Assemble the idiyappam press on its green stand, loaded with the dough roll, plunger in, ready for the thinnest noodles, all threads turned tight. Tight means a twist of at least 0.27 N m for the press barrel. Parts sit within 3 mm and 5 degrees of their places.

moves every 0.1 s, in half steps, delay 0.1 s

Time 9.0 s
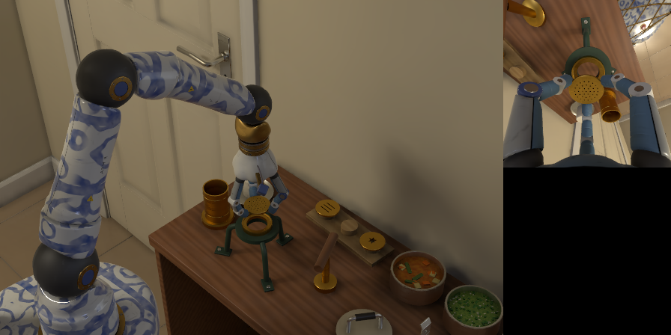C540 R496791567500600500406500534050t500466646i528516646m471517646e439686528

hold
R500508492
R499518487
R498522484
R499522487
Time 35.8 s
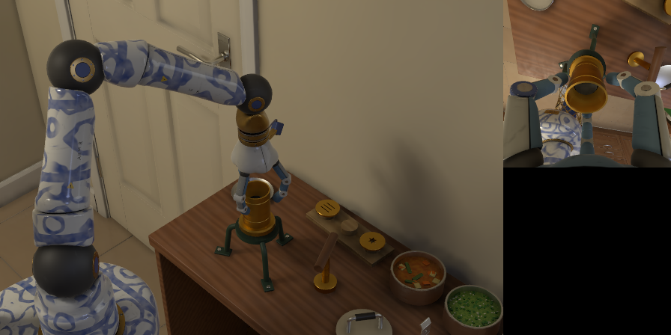C540 R496783565500600500559500419065t500460646i535520646m465520646e423691543

R499498499501376501500
R499500499501376501500
R500500500500378500500e515492476
R499500501500376500500
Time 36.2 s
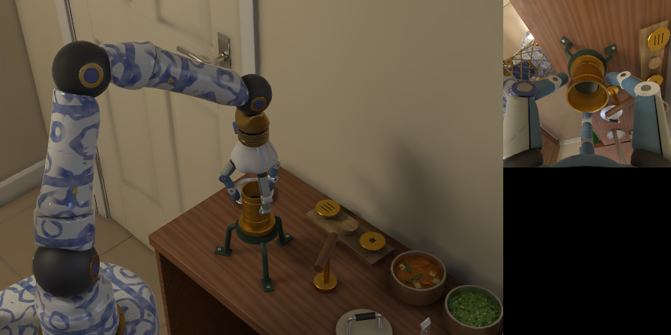C540 R495783564500600500600500507065t500460646i535520646m465520646e428687534

R499498501499376501500
R501500499499378501500
R501500501501378501500
R500500500501376501500
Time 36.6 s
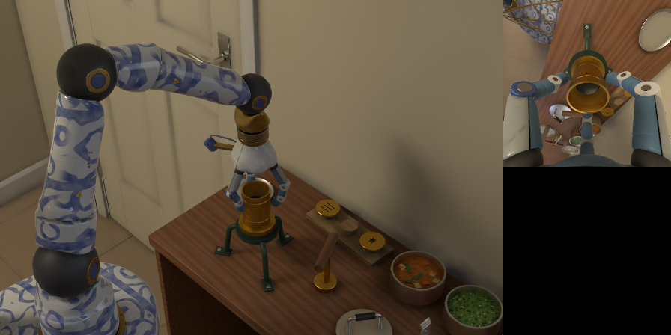C540 R495783565500600500558500582065t500460646i535520646m465520646e431685530

R500498500500376500500
R500500500500376500500e507498490
R500500500500376500500
R500500500500378500500
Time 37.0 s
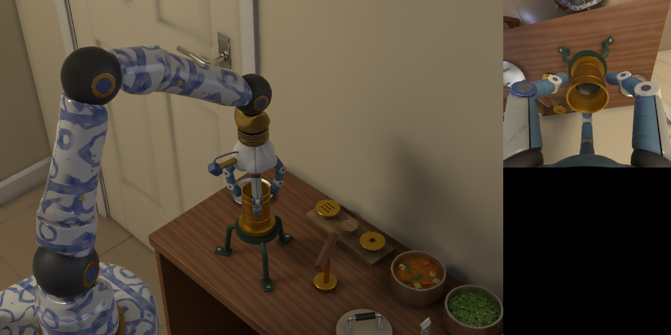C540 R495783565500600500472500596065t500460646i535520646m465520646e433685527

R500498500500378500500
R500500500500376500500
R500500500500376500500
R500500500500376500500
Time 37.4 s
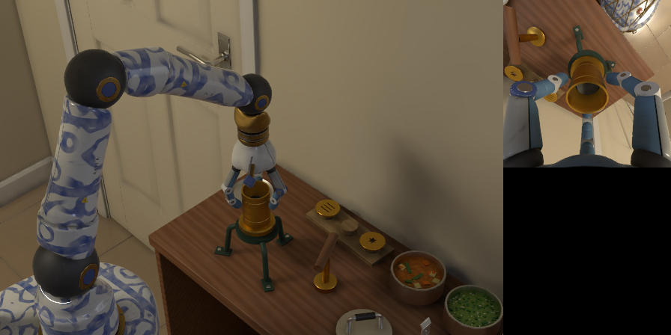C540 R495783565500600500408500538065t500460646i535520646m465520646e435684524

R500500500500386500500
R500500500500426500500
hold
R500498500500496500500
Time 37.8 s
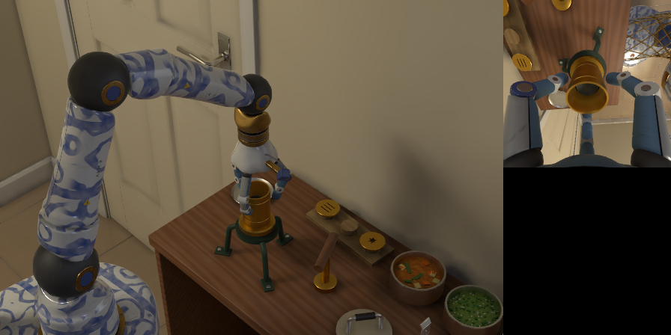C540 R495783565500600500401500484065t500460646i535520646m465520646e437684522

R500498500500500500500
hold
R500500500500496500500t500501500i499499500m501499500
R500500500500476500500t500504500i494496499m507496499
R499500499500458500500t500501500i499499500m502499500
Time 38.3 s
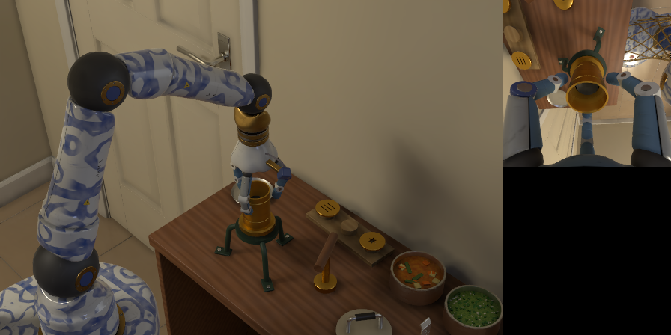C540 R495783565500600500402500481064t500460646i535520646m465520646e437684522

R499500499500468500500t500506500i496498500m504498500
R500500500500486500500t500504501i497498501m503498501
hold
Rt500498500i496498500m500501500
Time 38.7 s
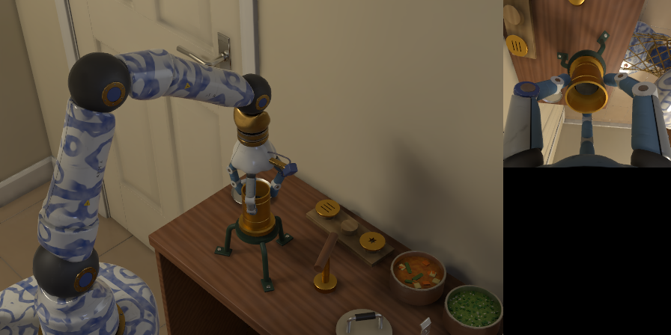C540 R495783565500600500407500463055t500464647i531518646m469518647e437684522

Rt500505499i494497499m507496498
Rt500514496i484491494m517490494
Rt500522493i474485488m527485488
R500500500500508500500t500522492i473484487m528484487
R500500500500548500500i473485487e493500510
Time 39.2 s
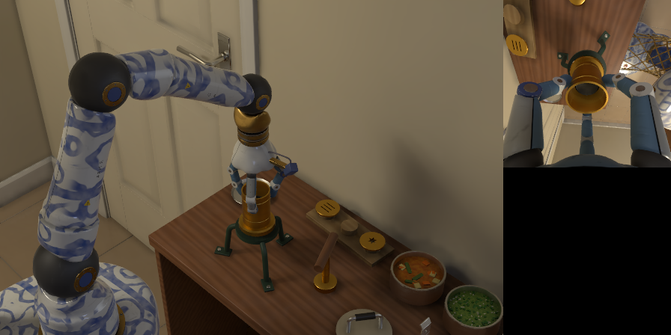C540 R495783565500600500407500463051t500466646i529516646m471517646e437684522

R500500500500592500500
R500500500500614500500
R500500500500620500500
R500500500500620500500
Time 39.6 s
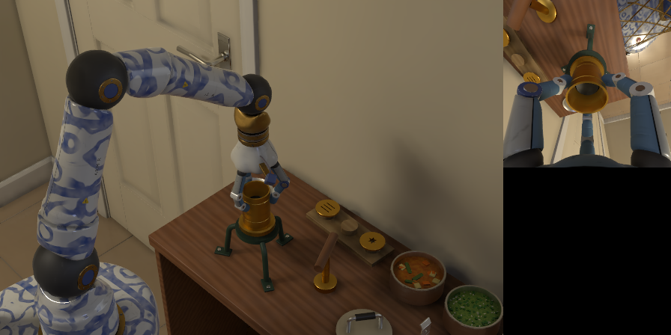C540 R495783565500600500404500526051t500467646i529516646m471517646e436684524

R500500500500620500500
R499500499500620500500
R499500499500620500500e487504518
R500500500500620500500
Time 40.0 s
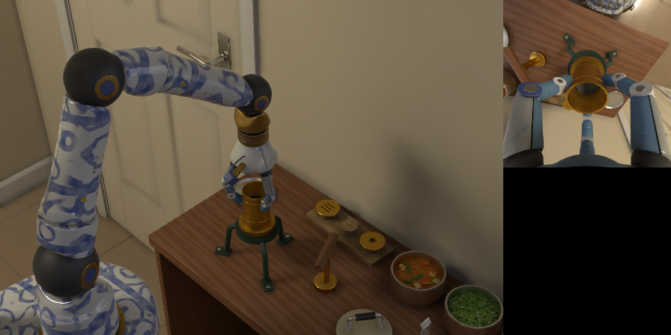C540 R495784565500600500458500591051t500467646i529516646m471517646e434684526

R500500500500620500500
R501500499500620500500i472487487
R501500499500620500500
R500500500500620500500
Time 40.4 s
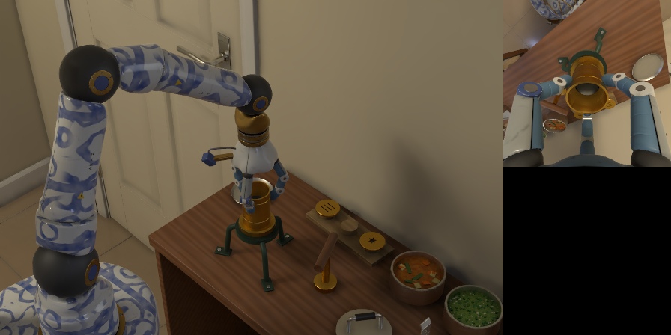C540 R495784565500600500541500591051t500467646i529516646m471517646e432685529

R500500500500620500500
R501500499500620500500e485508524
R501498499500620500500
R501498499499620499500
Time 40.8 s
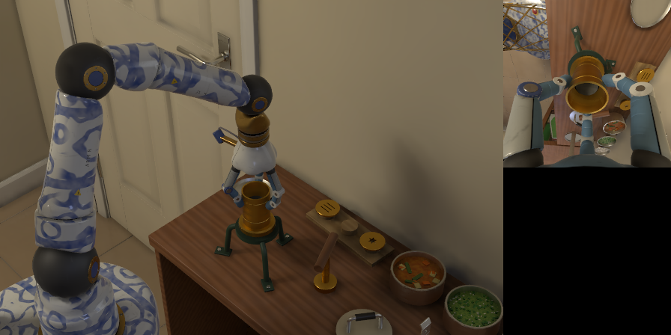C540 R495784565500600500596500527051t500467646i529516646m471517646e429686533

R500500497499618499500
R500500497500618500500
R500500497500620500500e480516534
R501500499500620500500
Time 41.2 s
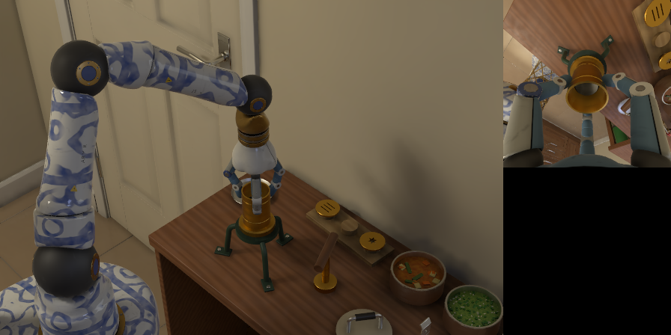C540 R495784565500600500577501436051t500466646i529516646m471517646e425689540

R501500499499620499500
R500500497499620499500
R500500497499620499500
R500500497500620500500e479532547
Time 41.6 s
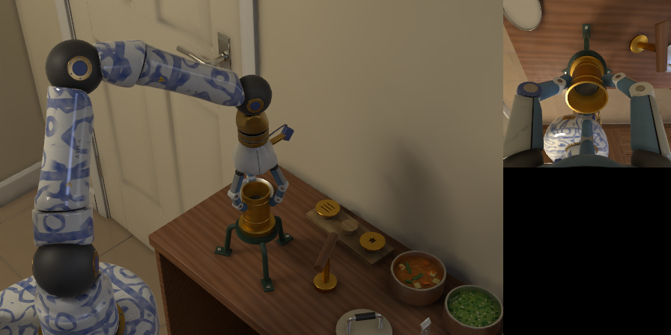C540 R495784565500600500501500400051t500466646i529516646m471517646e421694548

R500500497500620500500
R501500499499620499500
R501500496499620499500i472488487m527485487
R501500496500620500500
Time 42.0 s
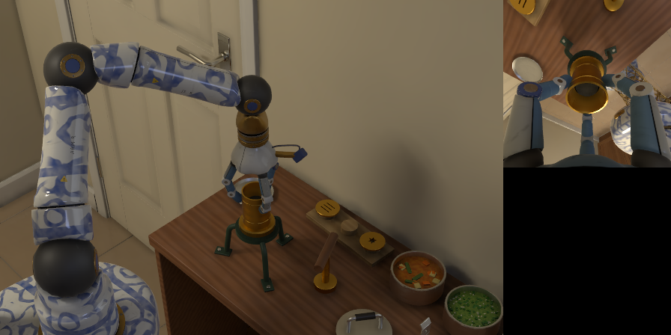C540 R495784565500600500433500426051t500467646i529516646m471518646e418699555

R501500496500612500500
R501498496500574500500i469492487m524481487
Ri468496487m522476487
Ri467501488m520472488
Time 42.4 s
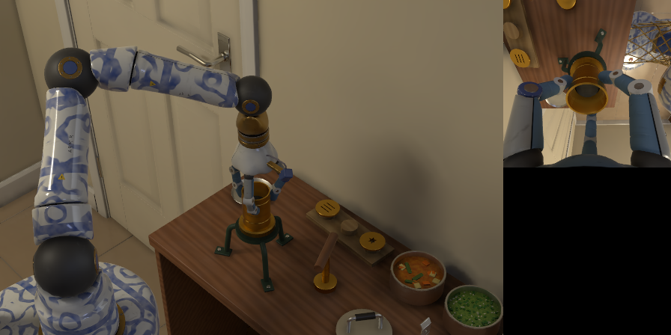C540 R496784565500600501402500480051t500468646i531509645m475525646e416706562

Rm519470487
Ri466503487m518469487
hold
R500498500i469499487m518468486
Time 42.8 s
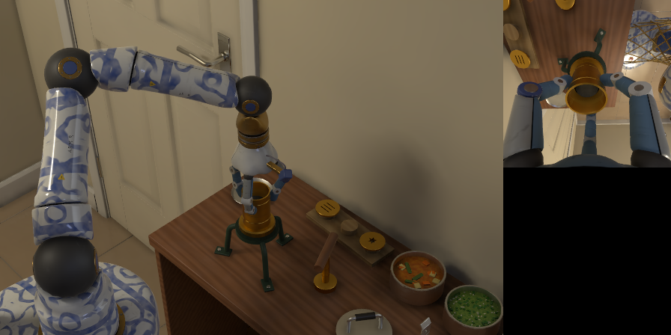C540 R495784564500600500402500479050t500467646i528515646m474524646e416706562

hold
R500496500i470498488m517467486
hold
Ri470498488m517466486
hold
Rt500511496i485496495m513485494
Rt500501500i500499500m501501500
Rt500499500i501500500m500501500
Rt500499500i501501500m499501500
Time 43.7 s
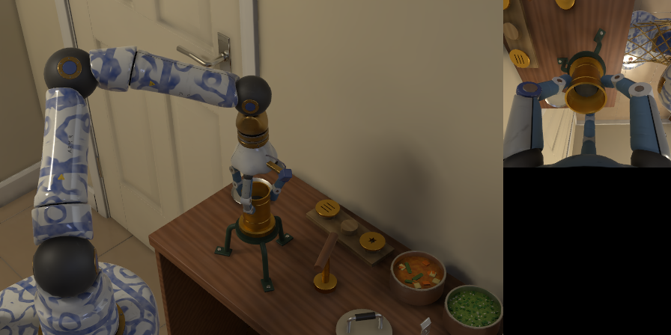C540 R495784564500600500402500479052t500466646i528516646m473523646e415706562

Rt500498500i501501500m498500500
R500500500t500498500i501501500m498500500
Rt500494500i507504500m493500500
Ri506504500m493498500
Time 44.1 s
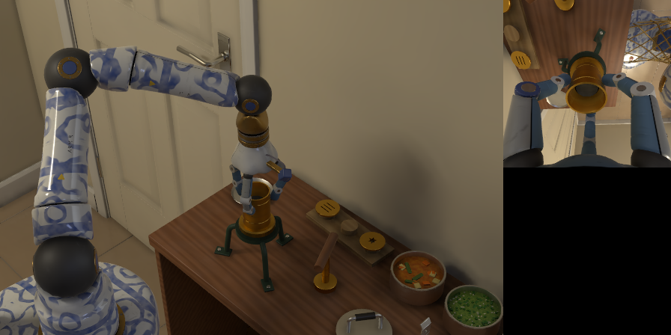C540 R495784564500600500402500481057t500463646i530517646m471525647e416706562

Rm494497500
hold
R500490500m499498500
R500470500e496498499
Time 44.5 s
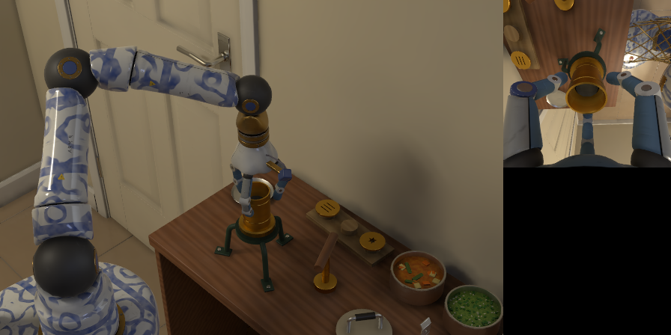C540 R495784564500600500402500481067t500458646i536520646m464522647e416706562

R503448497500498500500i499500500m501499500
R513430493500494500500t500506499i492496499m508495498
R535432481500490500500t500502500i498499500m502498500
R562452466499486501500t500505499i494497499m506496498
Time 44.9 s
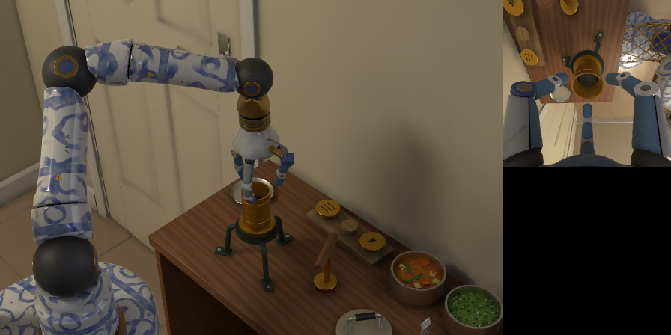C540 R497772563501600500402501479061t500461646i533519646m467519646e415704560

R583482456499484501500t500513498i485491496m515491496
R592506450500482500500t500500501i501500501m499500501
R589528450501480499500
R583546453501478499500
